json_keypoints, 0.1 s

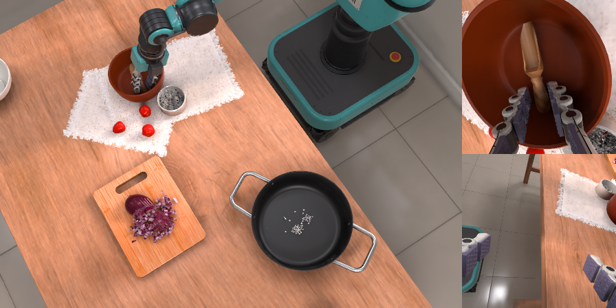R 472 -220 138, 20 73 -65, 98 -15 13, 116. L 834 31 39, 32 -7 -94, -94 9 -33, 25. Camera 914 722 1315, -13 -29 -95, -85 53 -4
{"right": {"points": [447.9, -308.1, 216.0, 405.2, -210.0, 128.9, 538.4, -230.5, 146.7]}, "left": {"points": [795.3, 39.7, 152.0, 812.4, 33.4, 31.3, 855.1, 29.5, 46.0]}}

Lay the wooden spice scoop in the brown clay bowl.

{"right": {"points": [447.5, -308.1, 216.2, 404.9, -210.1, 129.0, 538.2, -230.5, 147.0]}, "left": {"points": [788.9, 40.9, 186.8, 806.0, 34.7, 66.0, 848.7, 30.7, 80.8]}}
